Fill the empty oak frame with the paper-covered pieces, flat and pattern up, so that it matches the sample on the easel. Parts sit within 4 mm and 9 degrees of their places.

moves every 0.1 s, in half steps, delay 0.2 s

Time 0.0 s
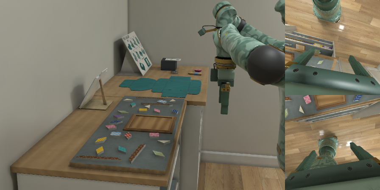C515 R580576627500600500514500599110e607540691 L565590541500600500487500401110e574541470

hold
R503494499 L503494499e504490502
R503480499e510476498 L503480499e515464500
R504464500e515460496 L504464500e522442501
R504450500499500502500e518448495 L504450500501500503500e525432503
R504446500e518442495 L503444499e525430503
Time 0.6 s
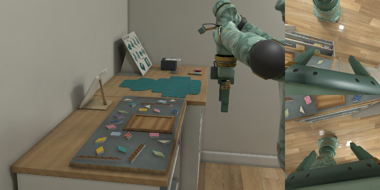C515 R580572626500600500514500599110e609536691 L565586541500600500486500401110e577534470

R503450499e514446493 L500450500500500500500e521438503
R498456499e511452494 L500456500e515446505
R497458501e511452494 L500460500e514448504
R499456502e511450494 L500456500e515446505
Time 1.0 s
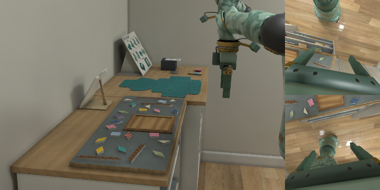C515 R580561626500600500514500599110e612524690 L565575541499600500486500401110e581520471

R500462500e511452494 L500460500e514448504
R500476500e508462497 L500474500500500500500e509456504
R497490501501500498500 L497492501e505474503
hold
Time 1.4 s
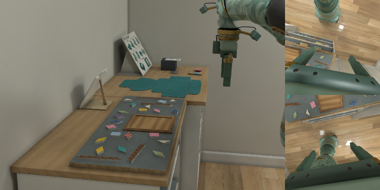C515 R580553626500600500514500599110e615514689 L565567541499600500486500401110e584509472

R500500500
hold
L503496499
hold
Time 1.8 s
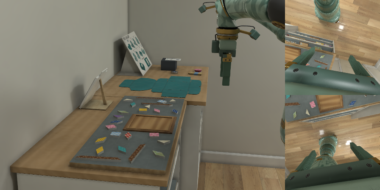C515 R579553627501600500514499599110e615514689 L565567542499600500486500401110e584509472

B501499500
B504497500
B506495500
B509494500
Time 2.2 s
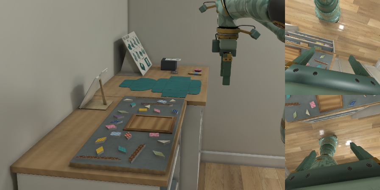C515 R579553627501600501514499599110e614514689 L564567542499600500486500401110e584508473

B511492500
B513490500
B516489500
B518488500
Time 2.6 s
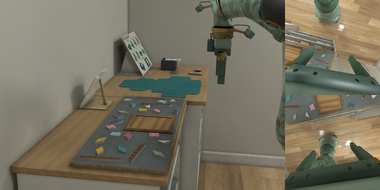C515 R575553631501600501514499599110e610514693 L560567546499600500486500401110e580508477

B520486500
B521484499
B523483499
B525482500
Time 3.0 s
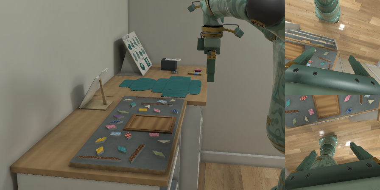C515 R568553638501600501514499599110e603514700 L553567553499600500486500401110e572508484

B526481500
B527481500
B528480500
B528480500
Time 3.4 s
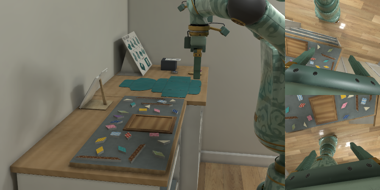C515 R558553648501600500514499599110e593514710 L543567563499600500486500401110e562508493

B529479499
B529479499
B529479500
B529480500
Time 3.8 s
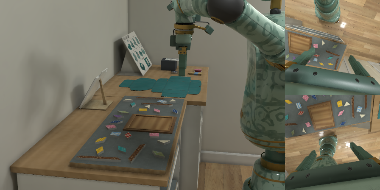C515 R547553658501600500514499599110e582514720 L532567573499600500486500401110e551508504

B528480500
B527480500
B526481500
B525482499
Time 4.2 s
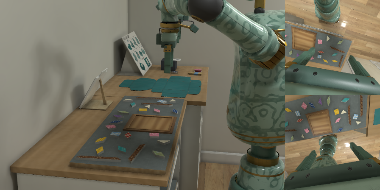C515 R536553669501600500514499599110e571514731 L521567584499600500486500401110e540508514

B524482499
B523483500
B521485500
B519487500
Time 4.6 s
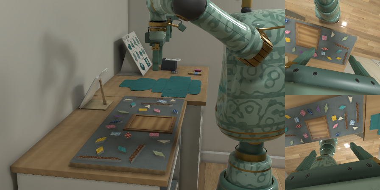C515 R527553678501600500514499599110e562514740 L512567593499600500486500401110e531508524

B517488500
B515489500
B512491500
B510493500
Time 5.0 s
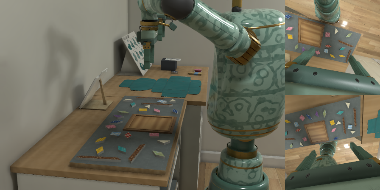C515 R520553684501600500514499599110e556514746 L505567599499600500486500401110e524508530

B508495499
B505496500
hold
hold
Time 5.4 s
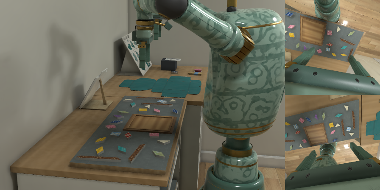C515 R517553687501600500514499599110e553514749 L502567602499600500486500401110e521508533

hold
hold
hold
hold
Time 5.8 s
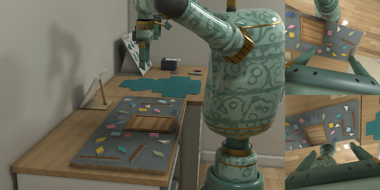C515 R517553687501600501514499599110e553514749 L502567602499600500486500401110e521508533

hold
hold
R499502506492504498500 L501500498500502500500
R496506514481508498500 L499502497500504500500
R492512527461514498500 L497506497500510500500
